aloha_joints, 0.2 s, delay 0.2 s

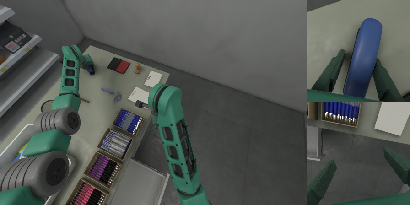R joints -34 -22 86 50 131 138 -126, 392 50 541, 6 11 -99, 94 32 9, 104. L joints 30 41 15 34 151 72 -2, 634 641 414, 34 35 -87, 71 -70 0, 54. Torso joints 268. Base. Camera 254 17 1061, 36 11 -93, 30 -95 0
[0.526, 0.718, 0.255, 0.592, 2.639, 1.259, -0.042, 0.52, -0.599, -0.391, 1.508, 0.880, 2.288, 2.414, -2.200, 1.00, 0.268, 0.000, 0.000, 0.000]

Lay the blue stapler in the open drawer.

[0.524, 0.741, 0.232, 0.571, 2.642, 1.232, -0.022, 0.27, -0.598, -0.390, 1.508, 0.879, 2.288, 2.415, -2.201, 1.00, 0.268, 0.000, 0.000, 0.000]
